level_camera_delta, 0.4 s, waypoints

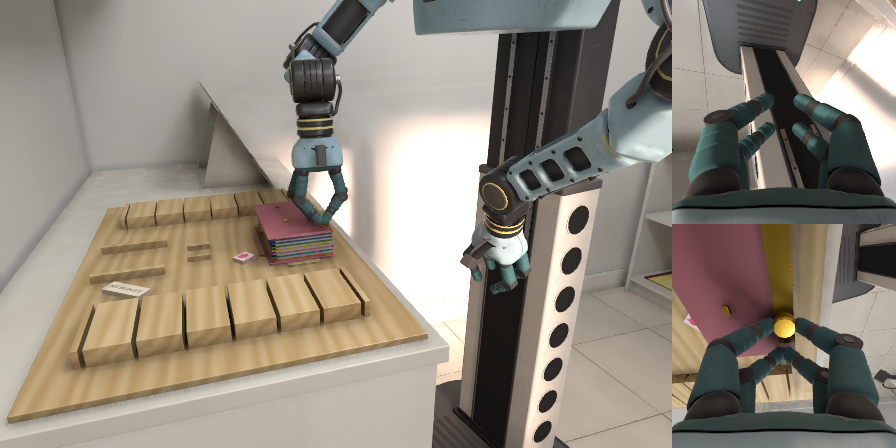R -31 262 761, 3 100 -8, 98 -2 19, 16, tips 19 -16 129, 19 17 130, -19 4 130, -19 -4 130. L 275 380 758, 11 88 45, -62 -29 72, 19, tips 19 18 131, 19 -18 131, -19 -18 131, -19 18 131. Base. Camera 1140, -1 34 94, 100 2 0

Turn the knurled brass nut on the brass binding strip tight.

R496499500500527500485t500534477i500451456m500457454r500543454 L500500500500500500501t500500500i500500500m500500500r500500499 B500500500
